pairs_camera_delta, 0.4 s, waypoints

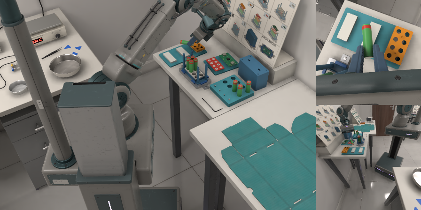R 149 -280 1703, -43 37 82, 56 -61 56, 17. Base. Camera 1899, -6 -71 -70

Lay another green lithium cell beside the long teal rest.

position x=-13 y=+14 z=+42 rotation rx=+5.0 ry=-7.9 rz=+3.5 grip=-17 | base forward=+0 left=+0 turn_left=+0.0
